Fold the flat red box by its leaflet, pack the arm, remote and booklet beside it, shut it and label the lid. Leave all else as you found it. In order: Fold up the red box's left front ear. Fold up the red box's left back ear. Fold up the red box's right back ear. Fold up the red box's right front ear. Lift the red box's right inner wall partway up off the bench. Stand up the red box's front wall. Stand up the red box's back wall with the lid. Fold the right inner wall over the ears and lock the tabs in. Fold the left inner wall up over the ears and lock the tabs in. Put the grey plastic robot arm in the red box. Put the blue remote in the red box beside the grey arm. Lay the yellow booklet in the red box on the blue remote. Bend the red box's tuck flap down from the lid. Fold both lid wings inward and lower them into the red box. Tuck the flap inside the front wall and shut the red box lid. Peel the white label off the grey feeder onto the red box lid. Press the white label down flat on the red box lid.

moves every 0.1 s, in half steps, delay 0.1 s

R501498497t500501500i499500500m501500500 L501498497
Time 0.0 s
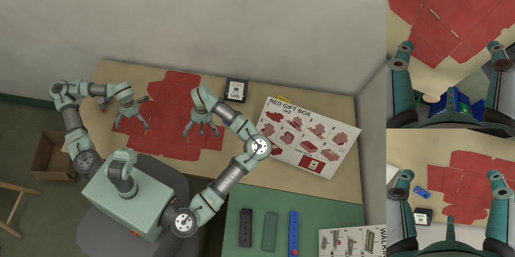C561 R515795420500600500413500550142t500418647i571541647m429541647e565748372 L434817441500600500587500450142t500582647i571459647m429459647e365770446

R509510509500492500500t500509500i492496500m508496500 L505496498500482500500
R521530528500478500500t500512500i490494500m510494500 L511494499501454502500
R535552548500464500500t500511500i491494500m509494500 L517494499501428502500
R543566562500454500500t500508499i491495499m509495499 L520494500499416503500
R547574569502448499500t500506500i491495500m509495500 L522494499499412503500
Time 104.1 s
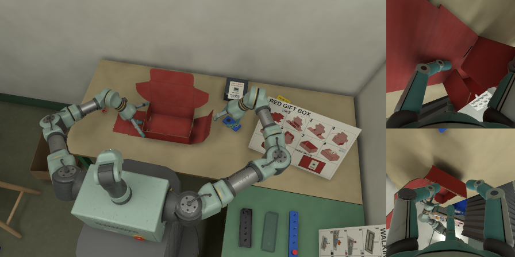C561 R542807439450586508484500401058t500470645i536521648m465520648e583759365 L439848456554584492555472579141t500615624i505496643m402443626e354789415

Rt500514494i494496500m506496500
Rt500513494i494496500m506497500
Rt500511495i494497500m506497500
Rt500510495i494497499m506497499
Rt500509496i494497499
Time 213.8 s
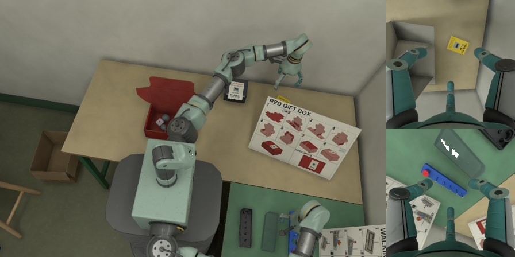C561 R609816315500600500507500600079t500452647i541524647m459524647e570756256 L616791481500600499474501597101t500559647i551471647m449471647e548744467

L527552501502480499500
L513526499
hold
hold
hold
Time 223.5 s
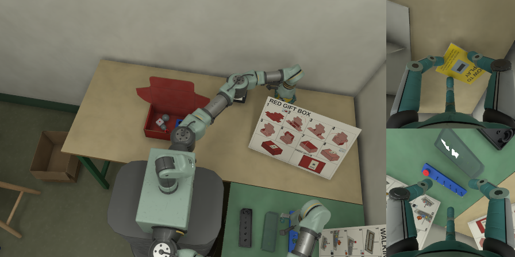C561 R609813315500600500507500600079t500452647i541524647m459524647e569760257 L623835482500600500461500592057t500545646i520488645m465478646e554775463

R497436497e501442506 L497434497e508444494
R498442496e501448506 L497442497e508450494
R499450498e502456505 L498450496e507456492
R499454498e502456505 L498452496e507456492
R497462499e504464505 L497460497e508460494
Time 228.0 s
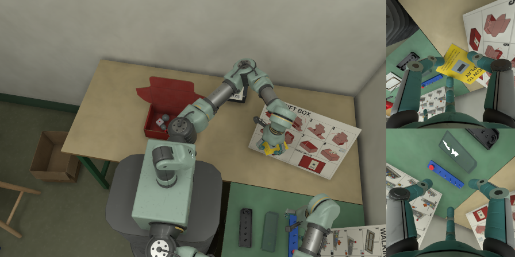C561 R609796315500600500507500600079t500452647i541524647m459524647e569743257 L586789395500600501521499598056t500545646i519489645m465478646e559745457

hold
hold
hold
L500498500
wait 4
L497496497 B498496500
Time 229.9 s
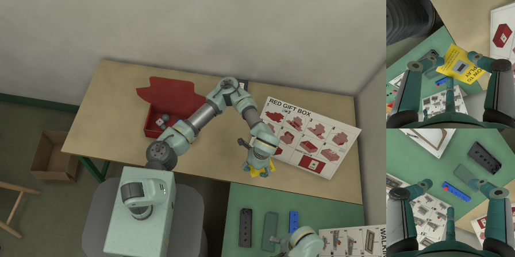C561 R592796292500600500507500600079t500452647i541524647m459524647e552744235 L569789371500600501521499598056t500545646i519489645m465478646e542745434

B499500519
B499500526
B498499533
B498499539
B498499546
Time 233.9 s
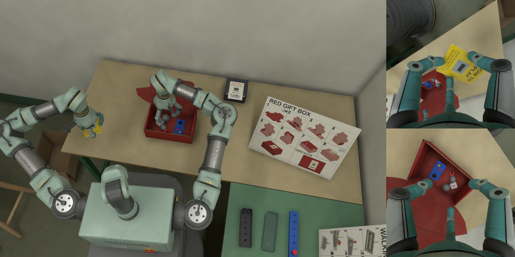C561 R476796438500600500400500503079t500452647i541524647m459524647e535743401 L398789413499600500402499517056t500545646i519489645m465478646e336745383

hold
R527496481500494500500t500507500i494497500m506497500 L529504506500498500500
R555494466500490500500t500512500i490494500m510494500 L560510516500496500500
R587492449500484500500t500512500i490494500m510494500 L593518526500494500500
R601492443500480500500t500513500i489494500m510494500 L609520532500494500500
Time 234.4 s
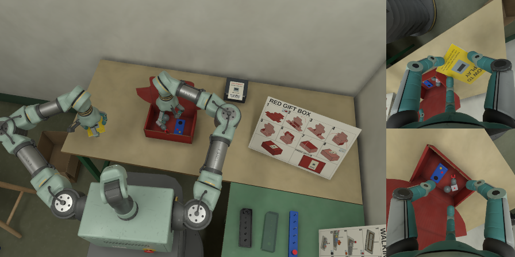C561 R481796435500600500400500500064t500461647i535520647m465520647e539743399 L403791414500600500401500516056t500545646i519489645m465478646e339746386

R607492436500478500500t500506500i495497500m509495500 L614524534500492500500
R604492435500478500500t500506500i495497500m504497500 L614524534502492499500
R604490435500478500500i496498500m504498500 L612524534502492499500
R604490435498478501500t500505499i495497499m504498499 L614524534502492499500
R606492434498478501500t500501500i498499500m502499500 L614524534500492500500
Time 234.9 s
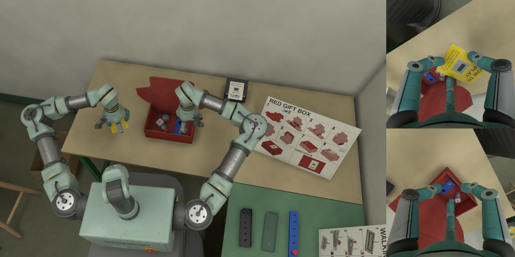C561 R503795423500600501401500484043t500471647i526515647m474515647e562742388 L427796422499600500401499511056t500545646i519489645m465478646e358749401

R605492437497480499500 L614524534500492500500
R605492437499480498500t500499500 L614524534502492499500
R600490439499480498500 L612526534502492499500
R585492446500482500500 L610526533502494499500
R566494457500486500500 L604526531502494499500
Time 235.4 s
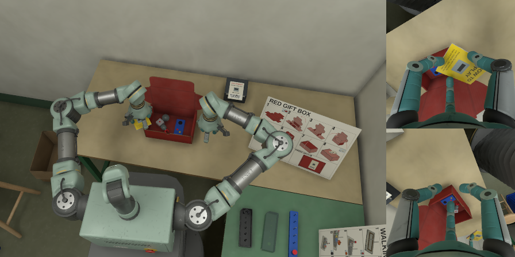C561 R527793409500600500405500468040t500472647i524514647m475514647e584742367 L453803431499600500400499504056t500545646i519489645m465478646e387753412

R538496472 L601530529501494497500
R516496486499496498500 L596532527501494497500
L590534525501494497500
L588532524502494499500
L589534521502494499500
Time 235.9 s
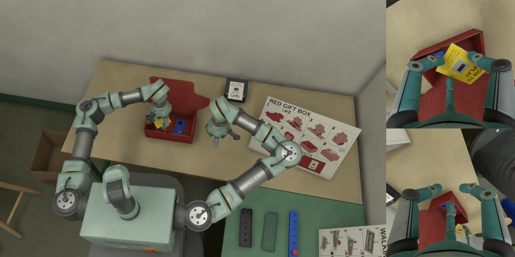C561 R532793405500600500407500464040t500472647i524514647m475514647e587742362 L472809436500600499400500501056t500545646i519489645m465478646e404756413

L588534519502494499500
L581538518
L567544518502496499500
L546550514
L525548511
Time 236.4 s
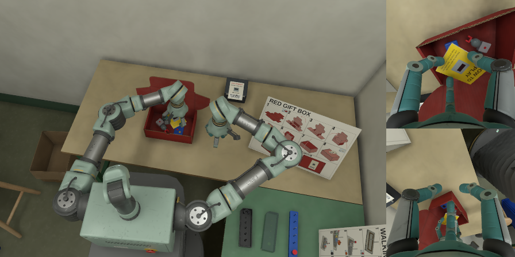C561 R532793405500600500407500464040t500472647i524514647m475514647e587742362 L491819441499600499400499497056t500545646i519489645m465478646e428762410

L507534506
hold
hold
hold
hold
hold
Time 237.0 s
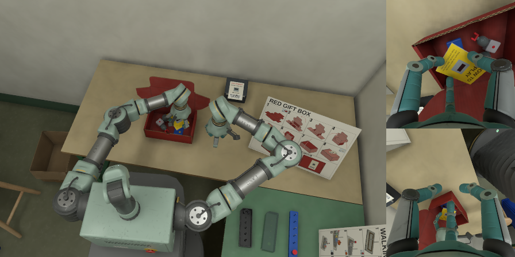C561 R532793405500600500407500464040t500472647i524514647m475514647e587742362 L492824442500600500400500496056t500545646i519489645m465478646e430764409

hold
L494498496
R495498498
L494496496
hold
L497496497
hold
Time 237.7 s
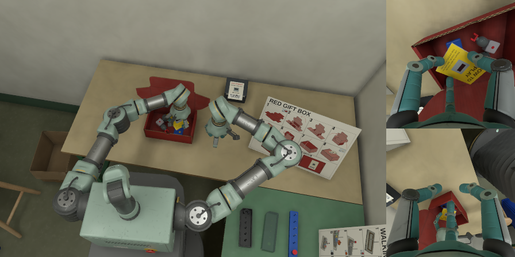C561 R532793405500600500407500464040t500472647i524514647m475514647e587742363 L492824442500600500400500496056t500545646i519489645m465478646e429764409

hold
L499516498
L500536500
L501552502
L498552501
L497550499
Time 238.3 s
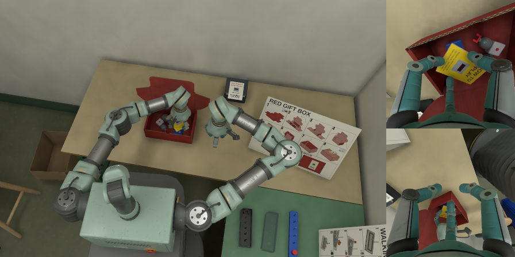C561 R532793405500600500407500464040t500472647i524514647m475514647e587742363 L492830443500600500400500496056t500545646i519489645m465478646e430768409

L497546497
L498538496
L499528498
L499520498
L497516499
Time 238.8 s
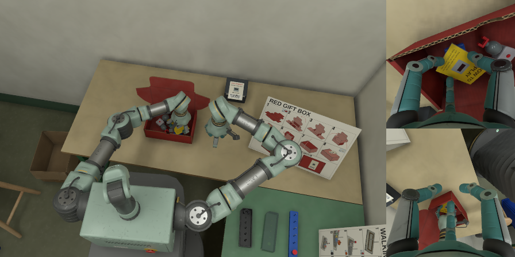C561 R532793405500600500407500464040t500472647i524514647m475514647e587742363 L492840443500600500400500496056t500545646i519489645m465478646e431774407

L497510497
hold
hold
hold
Lt500509500i502499499m494497500
Lt500510500
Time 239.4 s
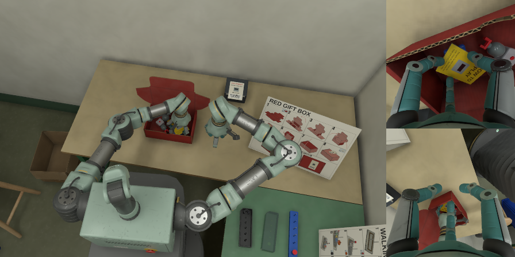C561 R532793405500600500407500464040t500472647i524514647m475514647e587742363 L492841443500600500400500496056t500545646i519489645m465478646e431775407

Lt500510500
Lt500506500i505497501m494497500
Lt500501500i506497502m494497500
Li506497502m495498500
hold
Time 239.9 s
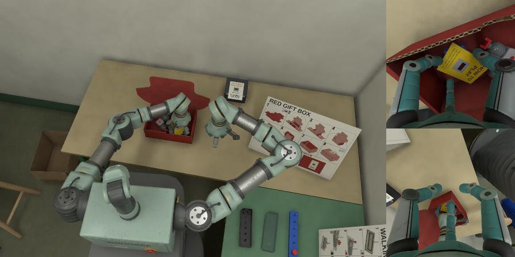C561 R532793405500600500407500464040t500472647i524514647m475514647e587742363 L492841443500600500400500496072t500556646i523486645m457474646e431775407

Lt500499500m499500500
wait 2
L498476496
L498452496
L498426496
R497494499 L498414495
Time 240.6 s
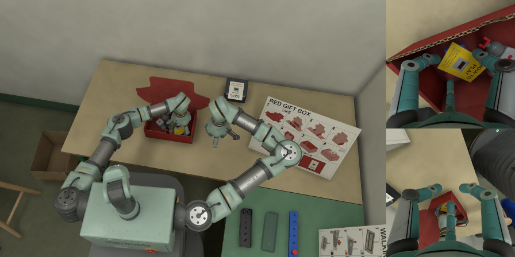C561 R532793405500600500407500464040t500472647i524514647m475514647e587742363 L492838443500600500400500497076t500554646i527485646m455473646e431774408

R489480501 L494402492
R480464505 L488396488500502500500
R471452509 L467396484500508500500
R467448510 L442404478500516500500e438448517
R467448510 L414416475498524501500
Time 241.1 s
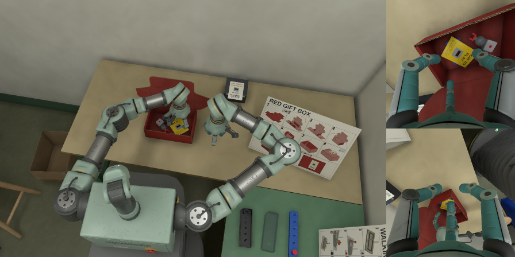C561 R530789406500600500407500464040t500472647i524514647m475514647e585740365 L491819442500600501400500498076t500554646i527485646m455473646e427761410

R469450510 L399426471498530501500
R471450509 L390432471498534501500
R473454508 L387436470498534501500
R480466505 L387436470498534501500
L387436470500534500500
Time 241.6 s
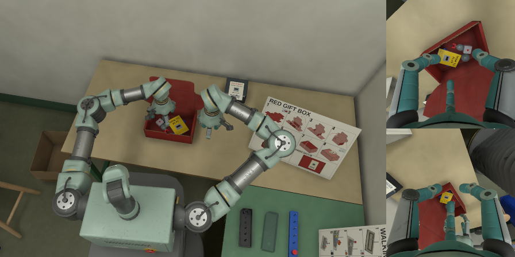C561 R524779409500600500407500464040t500472647i524514647m475514647e580733369 L471803436500600500402500519076t500554646i527485646m455473646e404751413

L388436472500534500500
L388436472498534501500
L386434473498534501500
L386436471498532501500
L387436470498532501500
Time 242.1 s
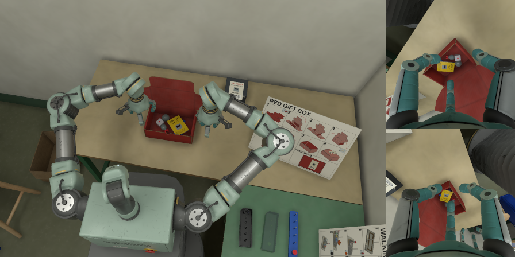C561 R523777409500600500407500464040t500472647i524514647m475514647e579732370 L447790431500600500409500543076t500554646i527485646m455473646e381741409

L393440472498532501500
L410446475500528500500
L429458480500522500500
L457474487
hold
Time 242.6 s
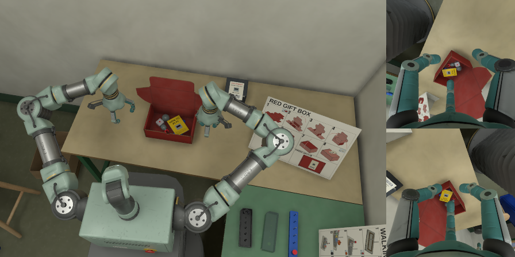C561 R522777409500600500407500464040t500472647i524514647m475514647e579732370 L426778426501600500421500561076t500554646i527485646m455473646e362733400

hold
hold
hold
hold
hold
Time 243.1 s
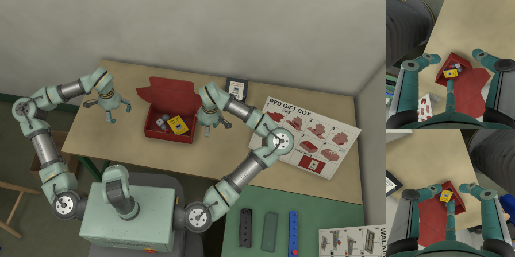C561 R522777409500600500407500464040t500472647i524514647m475514647e579732370 L424777425500600500422500563076t500554646i527485646m455473646e360732398

hold
L501498497
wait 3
B500500499
B501501490
B503502476
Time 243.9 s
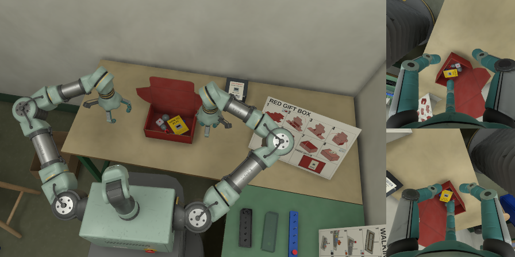C561 R523777409500600500406500465040t500472647i524514647m475514647e579732370 L424777425500600500422500563076t500554646i527485646m455473646e360732398

B505502466
B504502470
hold
hold
R495494494
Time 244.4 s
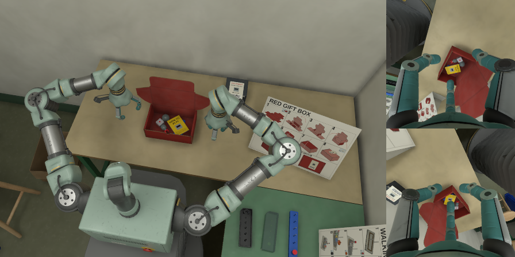C561 R530777406500600500404500472040t500472647i524514647m475514647e583732361 L433777429500600500428500569076t500554646i527485646m455473646e367732408

hold
hold
hold
hold
hold
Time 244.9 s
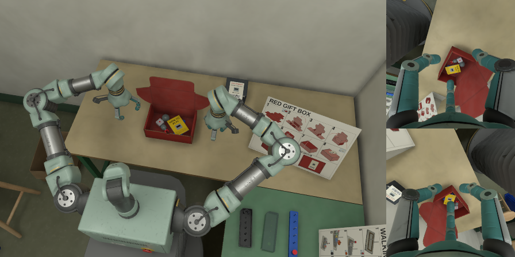C561 R530777405500600500404500472040t500472647i524514647m475514647e583732361 L433777429500600500428500569076t500554646i527485646m455473646e367732408

hold
R498498496 L498498496
R499506498e497510503 L499506498e503510501
R499520498e497524503 L499522498e503524501
R499538498e497542503 L499540498e503542501
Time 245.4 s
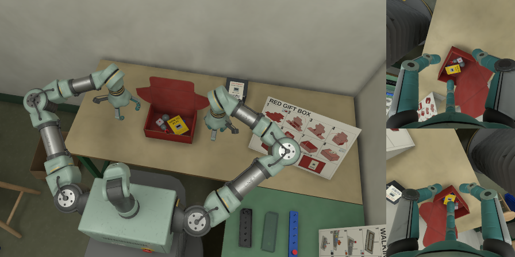C561 R530778405500600500404500472040t500472647i524514647m475514647e583732361 L433778429500600500428500569076t500554646i527485646m455473646e367732408

R499554498e498556505 L499554498e503556503
R499562498e500562504 L499562498e502564504
R499562498e500562504 L499560498e502562504
R499554498e499556503 L498554496e501558502
R498552496e497554503 L498552496e503556501
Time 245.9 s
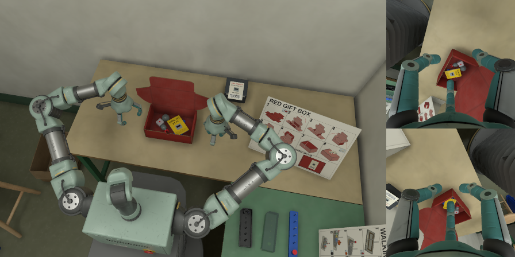C561 R530790405500600500404500472040t500472647i524514647m475514647e583743361 L433790429500600500428500569076t500554646i527485646m455473646e367743408

R498552496e497556503 L498552496e503558501
R498554496e497558503 L499554498e503558501
R499554498e497558503 L499554498e503558501
R499546498e497554503 L499546498e504552500
R499534498e496542502 L499534498e504542500
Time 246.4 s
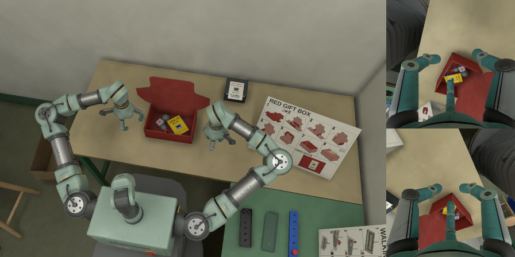C561 R530802405500600500404500472040t500472647i524514647m475514647e583755361 L433802429500600500428500569076t500554646i527485646m455473646e367755408

hold
hold
hold
hold
hold
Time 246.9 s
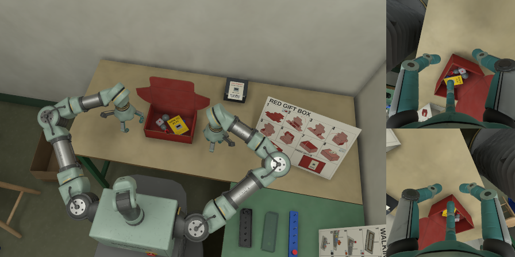C561 R530805405500600500404500472040t500472647i524514647m475514647e583760361 L433805429500600500428500569076t500554646i527485646m455473646e367760408

hold
R498496501502496499500 L500496500502504499500t500499500m501501500
R493484519511476495500 L505484515512524501500t500490500i497501500m508505500
R490470540521450488500 L508468532525548502500t500488500m510506500
R485458558528430485500 L512458545534566502500t500488500m510506500
R483454565531420481500 L512452551538576500500t500488500m510506500
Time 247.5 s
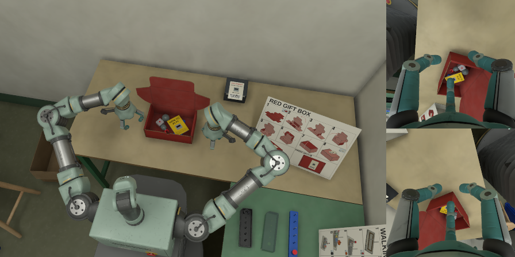C561 R529802409503600507410506457040t500472647i524514647m475514647e581758362 L434802433500600508440494580062t500545646i525485646m462478646e368758407

R482452567533418481500 L513452553538578502500t500488500m510506500
R485452568536418482500 L511452554538578502500t500488500m510506500
R485452568536416482500 L511452554538578502500t500498499i497502499m503502499
R487452568534416482500 L511452554538578500500t500496499i492505498m507504498
R487450568535416486500 L511450554538578496500t500499500i500501500m501501500
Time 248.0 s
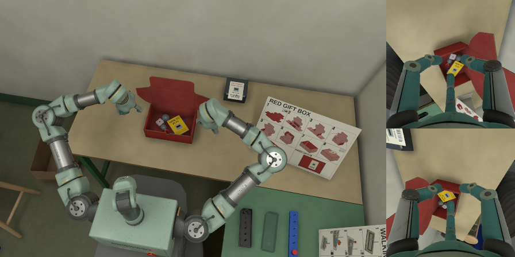C561 R526793425504594534452531418040t500472647i524514647m475514647e578752363 L437792445511594532492469595043t500531646i523486646m474485646e366753404

R487452568536418492500 L511452554536576492500t500495499i498501499m505503499
R489452569535418504500 L510452555531576481500t500499501i505498502m500500501
R490454570533418514500 L509452558528576474500t500499500i500500501m502501500
R493454571531418521500 L508454560523578468500t500497499i496503498m505503498
R491454572532418523500 L508454560522578466500t500500501i502499500m499500500
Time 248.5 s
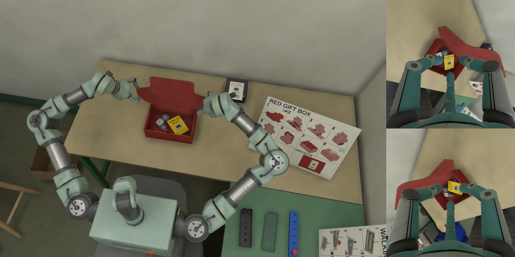C561 R522783441477583550505553415040t500472647i524514647m475514647e580756362 L440782457541583539537446576037t500528646i522487646m477487646e359758403

R491452572533418524500 L508454560522578466500t500501501m498499501
R491454572533418524500 L510454559522576466500
R489458569530424523500 L514460555521572469500
R488464565527430521500 L517468552518566472500
R478476558524440518500 L528478542517556475500
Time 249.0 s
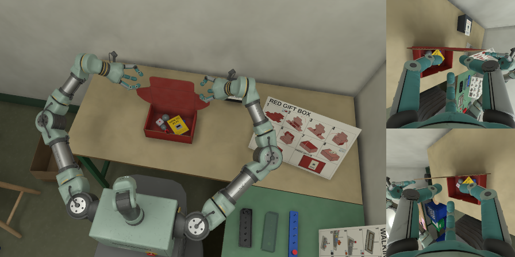C561 R519773456436565541537572442040t500472647i524514647m475514647e577765370 L443773470575564516554427541039t500528647i524486646m476486646e363766407

R462496551519454513500 L544500528513540481500
R446516540515468509500 L558518515510524489500
R441528529 L560528506505512496500
R446532520 L553530500
R454528514 L545526497
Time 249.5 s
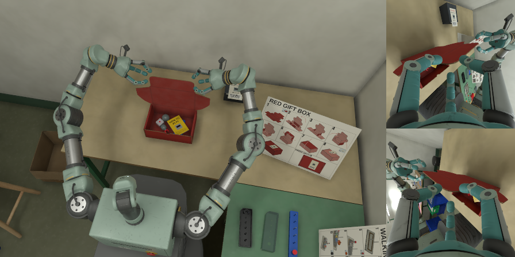C561 R510774466422556527544581461040t500472647i524514647m475514647e563767383 L454774475583556501554419522039t500528647i524486646m476486646e378768414

R464522508 L533520496
R477512504 L520512495
hold
hold
hold
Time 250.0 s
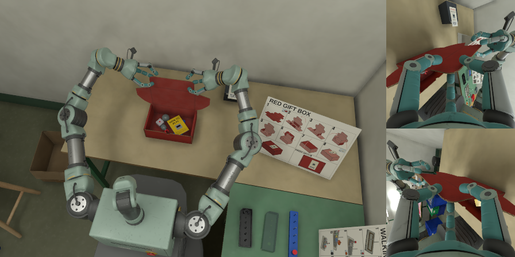C561 R504778468422556528544581462040t500472647i524514647m475514647e560770386 L459778475583556501554419522039t500528647i524486646m476486646e381771415

hold
hold
hold
R502500495
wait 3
Rt500503500i497498500m502499500 Lt500497500i499501500m502501500
Rt500505500i495497500m504497500 Lt500495500i496502500m504502500
